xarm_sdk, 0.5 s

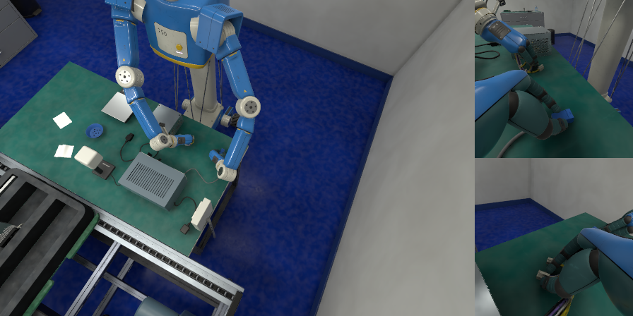R 366 150 19, -46 -20 -87, -40 92 -1, 3, tips 15 32 124, 16 56 125, 6 44 68. L 369 356 20, -65 3 -76, 4 100 0, 5, tips 15 -32 124, 16 -60 125, 6 -44 66. Base. Camera 881 613 1297, -37 -12 -92, -40 92 5
right.set_servo_cartesian([365.7, 149.9, 18.6, -179.6, -30.0, -156.6])
right.set_gripper_position(22)
right.move_thumb(15.2, 32.2, 123.9)
right.move_index(16.2, 55.6, 124.8)
right.move_middle(6.2, 43.8, 68.1)
left.set_servo_cartesian([369.3, 356.4, 20.4, 179.9, -40.4, 177.9])
left.set_gripper_position(41)
left.move_thumb(15.3, -32.2, 124.2)
left.move_index(16.0, -59.7, 125.3)
left.move_middle(6.3, -43.9, 66.1)
base.move(0.0, 0.0, 0.0)

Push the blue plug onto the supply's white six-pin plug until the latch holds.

right.set_servo_cartesian([375.6, 156.2, 22.9, -179.9, -29.8, -174.3])
right.set_gripper_position(0)
right.move_thumb(15.7, 40.1, 122.4)
right.move_index(17.7, 48.8, 122.9)
right.move_middle(6.3, 44.8, 65.2)
left.set_servo_cartesian([364.0, 339.0, 39.4, 179.9, -40.4, 199.2])
left.set_gripper_position(0)
left.move_thumb(17.1, -51.4, 117.4)
left.move_index(18.4, -42.2, 118.0)
left.move_middle(6.3, -44.4, 62.9)
base.move(0.1, 0.1, 0.0)
